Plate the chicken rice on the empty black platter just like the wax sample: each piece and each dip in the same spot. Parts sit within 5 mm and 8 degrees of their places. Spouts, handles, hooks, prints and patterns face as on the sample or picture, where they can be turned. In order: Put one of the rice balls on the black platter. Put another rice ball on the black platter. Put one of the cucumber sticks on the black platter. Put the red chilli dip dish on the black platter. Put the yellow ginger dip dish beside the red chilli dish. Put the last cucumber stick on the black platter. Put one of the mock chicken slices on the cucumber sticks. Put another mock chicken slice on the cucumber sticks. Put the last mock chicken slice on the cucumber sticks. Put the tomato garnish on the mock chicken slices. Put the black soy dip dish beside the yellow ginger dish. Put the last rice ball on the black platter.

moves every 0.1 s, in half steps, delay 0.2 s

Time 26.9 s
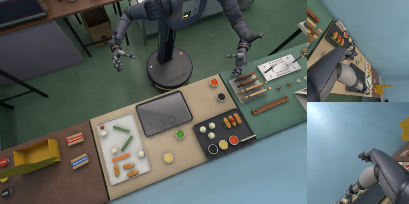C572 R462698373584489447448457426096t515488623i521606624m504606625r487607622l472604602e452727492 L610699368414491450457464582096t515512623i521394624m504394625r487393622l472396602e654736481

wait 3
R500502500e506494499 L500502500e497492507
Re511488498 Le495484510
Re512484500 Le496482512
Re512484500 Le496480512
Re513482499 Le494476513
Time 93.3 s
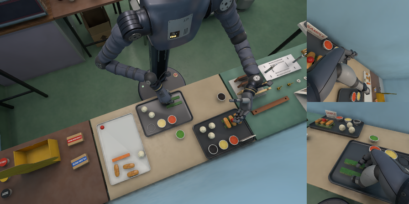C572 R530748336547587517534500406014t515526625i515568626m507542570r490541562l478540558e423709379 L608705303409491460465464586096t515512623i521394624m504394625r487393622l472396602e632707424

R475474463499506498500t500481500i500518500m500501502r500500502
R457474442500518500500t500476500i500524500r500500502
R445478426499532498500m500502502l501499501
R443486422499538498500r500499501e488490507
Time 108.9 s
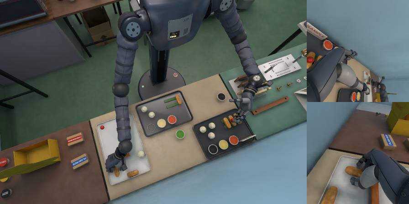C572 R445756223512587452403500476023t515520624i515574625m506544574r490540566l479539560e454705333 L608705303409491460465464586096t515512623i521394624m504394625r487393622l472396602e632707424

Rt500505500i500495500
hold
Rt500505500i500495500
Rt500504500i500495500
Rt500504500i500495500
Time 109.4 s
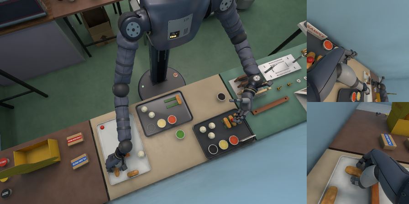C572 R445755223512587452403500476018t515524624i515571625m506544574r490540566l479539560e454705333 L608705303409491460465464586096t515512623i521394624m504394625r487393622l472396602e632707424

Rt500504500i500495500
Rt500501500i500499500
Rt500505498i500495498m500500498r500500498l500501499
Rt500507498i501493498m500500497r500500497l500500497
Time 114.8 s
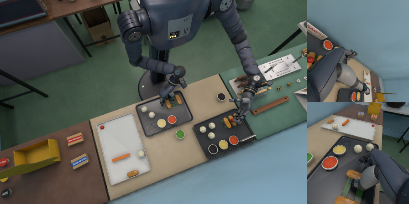C572 R522745325518587453407500464037t516512625i515583626m506544569r490542560l478541554e469726394 L608705304409491460465464586096t515512623i521394624m504394625r487393622l472396602e632707424

R449484409m500500502r500500502l500500502e479498447
R449488409t500499500e481496446
R448490407500502500500r500500502l500500501e481494446
R448494407e482492448
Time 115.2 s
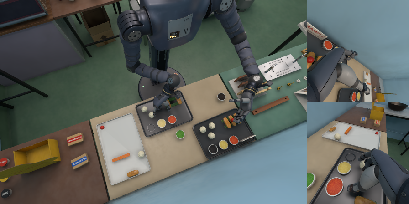C572 R511739307517587453406500465056t515499625i515595626m506544573r490541564l479539559e466726382 L608705303409491460465464586096t515512623i521394624m504394625r487393622l472396602e632707424

R448496407e482490448
R448498407e482488448
R448498407498502501500e485486448
R449500409e487484447
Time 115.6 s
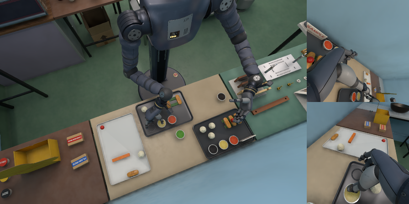C572 R500738286517587454406500466056t515498625i515595626m506544574r490541566l478539560e462725370 L608705303409491459465464586096t515512623i521394624m504394625r487393622l472396602e632707424

R451500408e488482446
R450502406e491480447
R448502407499502498500e493478446
R449504409e495474445
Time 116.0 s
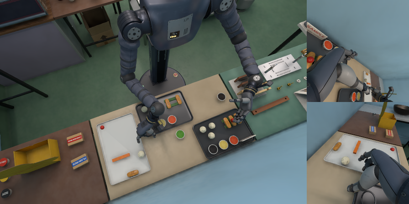C572 R489738266516587453406500467056t515498625i515595626m506544574r490541566l478539560e459721358 L608705303409491459465464586096t515512623i521394624m504394625r487393622l472396602e632707424

R451506408e498472443
R453510407e502470442
R455514410e507466442
R464516421e511468449
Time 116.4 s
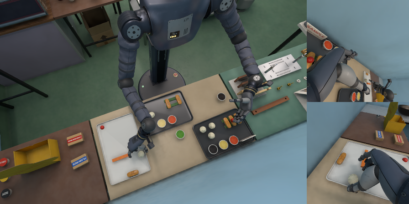C572 R478739245517587453405501468056t515498625i515595626m506544574r490541566l478539560e458716346 L608705303409491459465464586096t515512623i521394624m504394625r487393622l472396602e632707424

R472520435e512472455
R483522457
R493518476
R499512491
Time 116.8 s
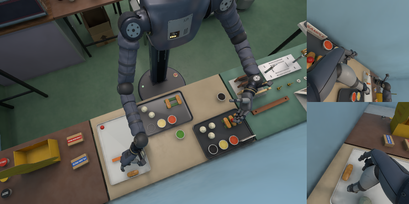C572 R469743227517587453405501468056t515498625i515595626m506544574r490541566l478539560e460709335 L608705303409491459465464586096t515512623i521394624m504394625r487393622l472396602e632707424

R502504499500502500500
hold
hold
R504518491
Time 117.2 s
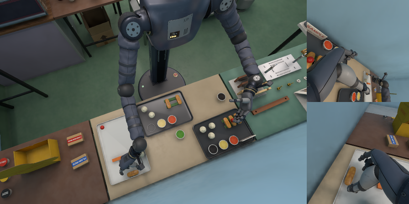C572 R468745224516587453405501468056t515498625i515595626m506544574r490541566l478539560e461707332 L608705303409491460465464586096t515512623i521394624m504394625r487393622l472396602e632707424

R507534481
R507538481
R506534487
R503526493
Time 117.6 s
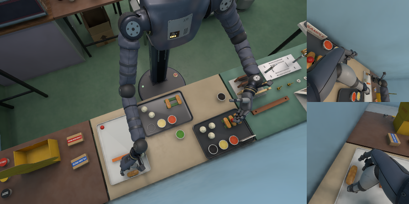C572 R469749222516587453405501468056t515498625i515595626m506544574r490541566l478539560e463706331 L608705303409491460465464586096t515512623i521394624m504394625r487393622l472396602e632707424

R499518498
R500508500
R500502500
hold
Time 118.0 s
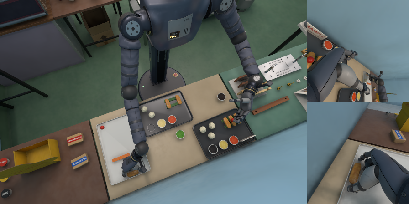C572 R470755220516587453405501468056t515498625i515595626m506544574r490541566l478539560e466705329 L608705303409491460465464586096t515512623i521394624m504394625r487393622l472396602e632707424

hold
Rt500504500i500496500
hold
Rt500504500i500496500
Rt500504500i500496500
Ri500496500
Rt500504500i500496500
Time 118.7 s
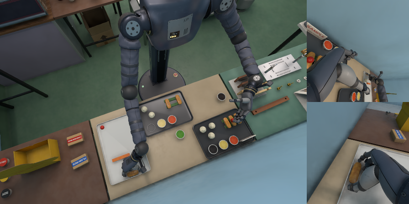C572 R470755220516587453405501468049t515503625i515590626m506544574r490541566l478539560e466705329 L608705303409491460465464586096t515512623i521394624m504394625r487393622l472396602e632707424

Ri500496500
Rt500501500i500499500
Rt500505500i500495500m500500498r500500498l501501499
Rt500506500i500493500m500500497r500500497l501500497
R501484502500498500500t500507500i500492500m500500497l501500497
R502458503500496500500t500507500m500500497r500500497l501500497
R507438515500490500500t500508500m500500497r500500497l501500497
R518430538500480500500i501493500m500500497e455520534
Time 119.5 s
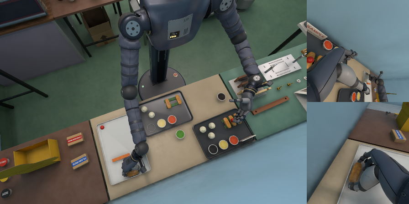C572 R470754220517587453405501468044t515506625i515586625m506544572r490541564l479539557e466705329 L608705303409491460465464586096t515512623i521394624m504394625r487393622l472396602e632707424

R531446563500472500500m500500497r500500497l500500498e445530552
R544476583500468500500e446534566
R549496592500464500500m500500497r500501498l500501499
R552500593500462500500
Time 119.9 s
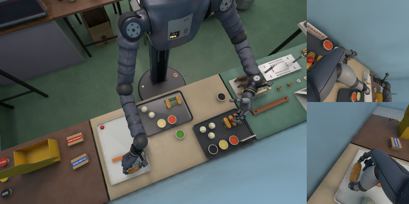C572 R474741228523586455411500455044t515506624i515586625m506544568r490540560l479539554e457709336 L608705303409491460465464586096t515512623i521394624m504394625r487393622l472396602e632707424

R550502594500462500500
R549502592500462500500t501507500i500493500m500501499r500501498l500501499
R549502588500462500500
R548502586502462499500e451494546
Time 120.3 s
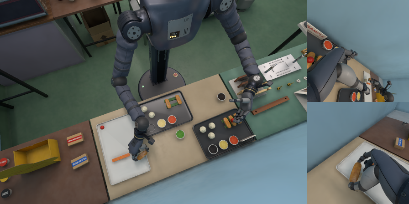C572 R485740248533587463426500433044t515506624i515586625m506544565r490541559l479540553e447715352 L608705303409491460465464586096t515512623i521394624m504394625r487393622l472396602e632707424

R546502584502460499500e449488540
R545500582500460500500e454486535
R545500582500462500500e459486532
R548502583502462499500e461484528
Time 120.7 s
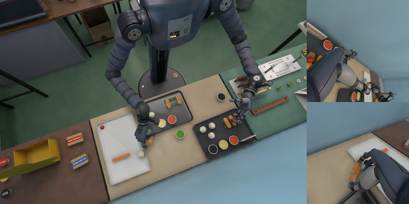C572 R496740268542587474448500414044t515506624i515586625m506545565r490542557l478541552e437715363 L608705303409491460465464586096t515512623i521394624m504394625r487393622l472396602e632707424

R548502583502462499500e464482522
R546500584500462500500
R548500586500462500500
R550500586502462499500
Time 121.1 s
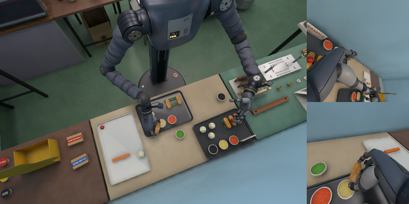C572 R507740287548587487475500403044t515506624i515586625m506545565r490542557l478541552e428711369 L608705303409491460465464586096t515512623i521394624m504394625r487393622l472396602e632707424

R551500588502462499500
R552500590500462500500
R552500593502464499500
R552500593502466499500e499500503
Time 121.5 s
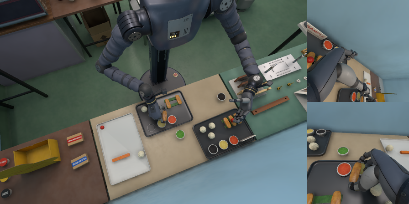C572 R518740307549587502503500400044t515506624i515586625m506545565r490542557l478541552e424709372 L608705303409491460465464586096t515512623i521394624m504394625r487393622l472396602e632707424

R545510578500472500500e504504502
R534530556499478498500
R521540534502482499500
R508534514502490499500
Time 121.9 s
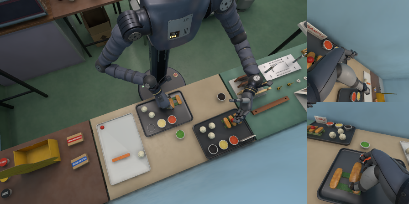C572 R529741326547587514528500404044t515506624i515586625m506545565r490542557l478541552e424709373 L608705303409491460465464586096t515512623i521394624m504394625r487393622l472396602e632707424

R501522502500496500500
hold
hold
hold
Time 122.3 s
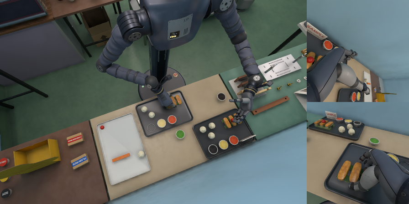C572 R532748331546587518536500407044t515506624i515586625m506545565r490542557l478541552e424709374 L608705303409491460465464586096t515512623i521394624m504394625r487393622l472396602e632707424

R501506497
R502510499
R502510499
R500508500500502500500
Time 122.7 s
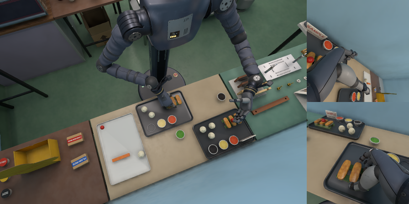C572 R532750331546587518536500407044t515506624i515586625m506545565r490542557l478541552e425710374 L608705303409491460465464586096t515512623i521394624m504394625r487393622l472396602e632707424

hold
hold
hold
Rt500504500i500496500
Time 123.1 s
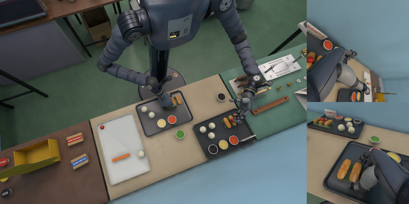C572 R532751331546587518536500407044t515506624i515586625m506545565r490542557l478541552e425710375 L608705303409491460465464586096t515512623i521394624m504394625r487393622l472396602e632707424

R500498500t499500500i500500501
Rt500498500i500502500
Rt500497500i500503500
R500494500t500496500i500503499
R500484500t500496500i500505500m500499502r500500502l500500502
R500472500m500499505
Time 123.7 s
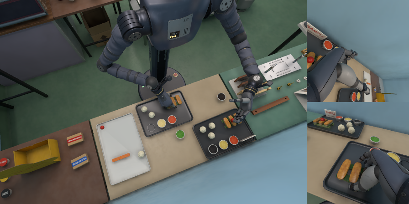C572 R532751331546587518536500407048t515504624i515589626m506545565r490542557l478541552e425710375 L608705303409491460465464586096t515512623i521394624m504394625r487393622l472396602e632707424

R500466500m500500506r500499506l501497503
R500476500m500500506r500500504l501498503
Rm500500505r500500504l501499503
Rr500500502l500500502
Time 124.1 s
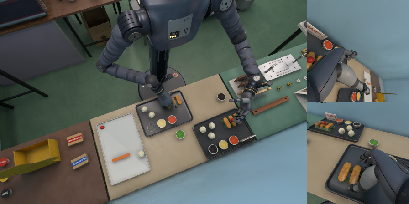C572 R532745331546587518536500407053t515501624i515593626m506544570r490541561l479539555e425710374 L608705303409491460465464586096t515512623i521394624m504394625r487393622l472396602e632707424

Rr500500502l500500502
R497498499t500504500i500497500r500499502l500500502
R480488494t500512500i500489500
R457478484500502504500i500489500
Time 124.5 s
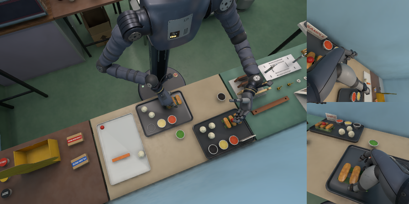C572 R532744331546587518536500407053t515501624i515593626m506544574r490541565l479539558e425710374 L608705303409491460465464586096t515512623i521394624m504394625r487393622l472396602e632707424

R431478472501510513500t500511500i500489500
R413484461504516521500t500510500i500489500e452448475
R406488461505518527500t500509500i500488500
R406490461504520530500t500509500i500494500
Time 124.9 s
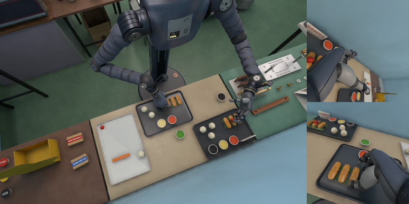C572 R520740326541590516531503405033t515514625i515580626m506544574r490540566l479539559e418704371 L608705303409491460465464586096t515512623i521394624m504394625r487393622l472396602e632707424

R409494462503520531500t500502500i500496500
R413496461503520531500t500503500
R416498462504522533500t500502499i500494499
R417498464505522532500t500502500i500499500
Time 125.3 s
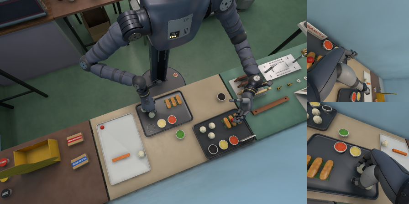C572 R499739318523596514515511402021t515522625i515571626m506544574r490540566l479539559e409692366 L608705303409491460465464586096t515512623i521394624m504394625r487393622l472396602e632707424

R420498464505522532500e491472473
R423498465504520533500e494478475
R423500465503520531500
R423502465503520531500
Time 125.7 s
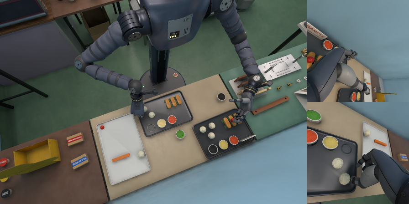C572 R480739310502599516495516401018t515524625i515570626m507544574r490540566l479539559e406686361 L608705303409491460465464586096t515512623i521394624m504394625r487393622l472396602e632707424

R421502466504520533500
R421502466505522532500
R420502464504522530500
R419504463503520531500
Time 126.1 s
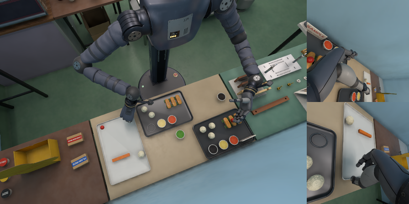C572 R462739302481596520476515404018t515524625i515570626m507544574r490540566l479539559e406683357 L608705303409491460465464586096t515512623i521394624m504394625r487393622l472396602e632707424

R414506463504520533500
R412508462503520531500
R409512462503520531500
R409514462504520530500
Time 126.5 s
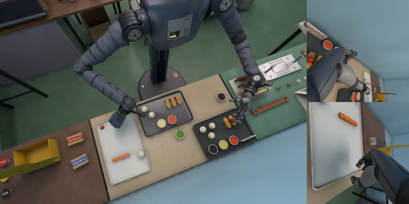C572 R443740294463589527458510410018t515524625i515570626m507544574r490540566l479539559e408683354 L608705303409491460465464586096t515512623i521394624m504394625r487393622l472396602e632707424

R418518466503516524500
R432522473501512521500
R455522483501508513500
R474520492500504507500
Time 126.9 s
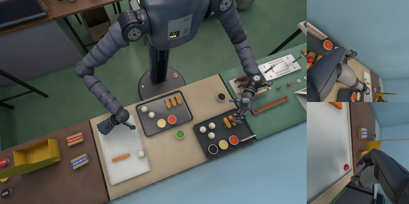C572 R423743287450579536445503417018t515524625i515570626m507544574r490540566l479539559e410684351 L608705303409491459465464586096t515512623i521394624m504394625r487393622l472396602e632707424

R490512499
R498504501
hold
hold
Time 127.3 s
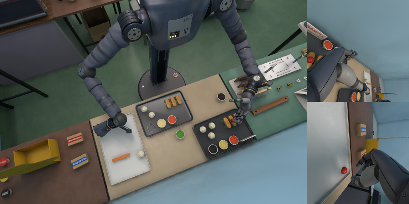C572 R418746285448577537442500418018t515524625i515570626m507544574r490540566l479539559e412686350 L608705303409491460465464586096t515512623i521394624m504394625r487393622l472396602e632707424

R497518502e499500498
R491534505
R491538505
R496536505
R499528503
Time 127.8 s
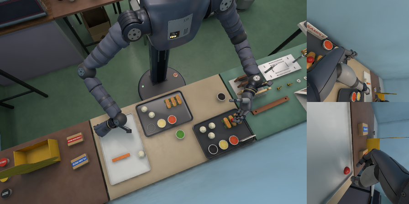C572 R417750286447577537442500418018t515524625i515570626m507544574r490540566l479539559e412686350 L608705303409491460465464586096t515512623i521394624m504394625r487393622l472396602e632707424

R500518500
R500508500
hold
hold
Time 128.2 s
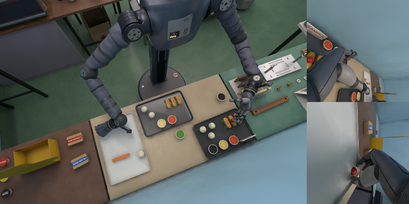C572 R417756286448577537442500418018t515524625i515570626m507544574r490540566l479539559e413689351 L608705303409491460465464586096t515512623i521394624m504394625r487393622l472396602e632707424

Rt500505500i500494500
hold
Rt500505500i500493500
Rt501505500i501493500
Rt501505500i501493500
